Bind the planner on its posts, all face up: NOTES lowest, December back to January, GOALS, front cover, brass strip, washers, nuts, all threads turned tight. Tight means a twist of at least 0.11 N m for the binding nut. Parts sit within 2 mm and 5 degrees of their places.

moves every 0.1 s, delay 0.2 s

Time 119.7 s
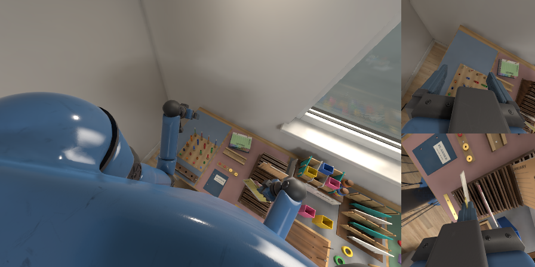C559 R573690277479595524588508548002e539651200 L485655371525582551594491467094e457652277

R488503552515536523500
R492507556516536523500
R495510558516536523500
R498513558516536524500
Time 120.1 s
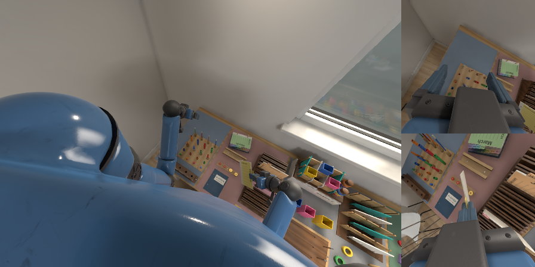C559 R568690297471579554595530507002e540651199 L485655371525582551594491467094e457652277

R502515557516536524500
R504516556516535524500
R505517554516534525500
R507517549516533526500
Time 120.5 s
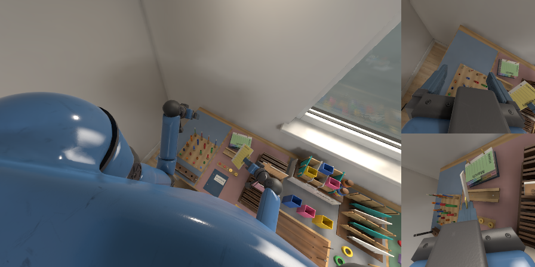C559 R568696322485554583572563472002e546652202 L485655371525582551594491467094e457652277

R508517545515532525500
R508517540514530524500
R507516535512527522500
R506515528510522519500
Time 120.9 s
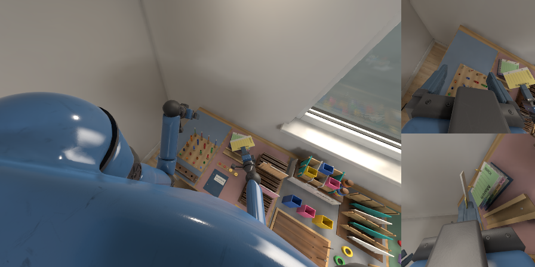C559 R571704343513531594525591466002e551653218 L485655371525582551594491467094e457652277

R505514521507518515500
R504510513503510508500
R502506506
R501503501500500500500
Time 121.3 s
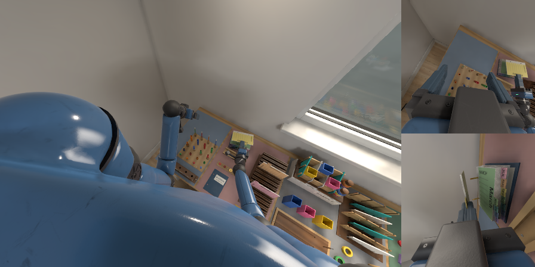C559 R574710354535524591492597477002e552651236 L485656371525582551594491467094e457652276

hold
R500499500
hold
hold
